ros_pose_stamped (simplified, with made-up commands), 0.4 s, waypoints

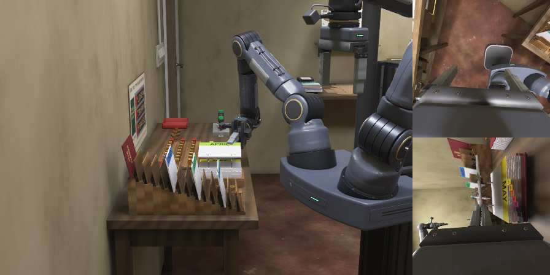R 245 -386 125, 68 70 -19, -8 -19 -98, 3. L 302 325 444, 0 0 -100, 0 -100 0, 110. Base. Camera 981 1257 619, -35 -90 -25, -93 37 -1
right_pose: {position: {x: 0.2450, y: -0.3862, z: 0.1249}, orientation: {x: -0.727, y: 0.262, z: -0.260, w: 0.579}}
right_gripper: {position: 0.0028}
left_pose: {position: {x: 0.3021, y: 0.3254, z: 0.4439}, orientation: {x: 1.000, y: 0.000, z: -0.001, w: 0.000}}
left_gripper: {position: 0.1100}
base: {forward: 0.0000, left: 0.0000, turn_left: 0.000}

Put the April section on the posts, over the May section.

right_pose: {position: {x: 0.2443, y: -0.3864, z: 0.1208}, orientation: {x: -0.728, y: 0.261, z: -0.260, w: 0.578}}
right_gripper: {position: 0.0000}
left_pose: {position: {x: 0.3026, y: 0.3259, z: 0.4437}, orientation: {x: 1.000, y: 0.000, z: -0.001, w: 0.000}}
base: {forward: -0.0002, left: -0.0003, turn_left: 0.000}
